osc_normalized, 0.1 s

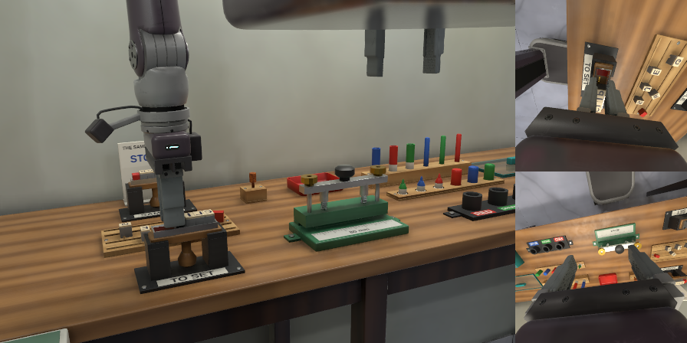R 323 -134 282, 0 0 -100, 0 100 0, 94. L 359 229 90, 1 0 -100, 100 -1 1, 19. Base. Camera -267 331 309, 91 -34 -25, -36 -93 -3

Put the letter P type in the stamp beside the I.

[0.000, 0.000, 0.000, 0.000, 0.000, 0.000, -1.00, 0.000, 0.000, -0.004, 0.000, 0.000, 0.000, 1.00, 0.000, 0.000, 0.000]
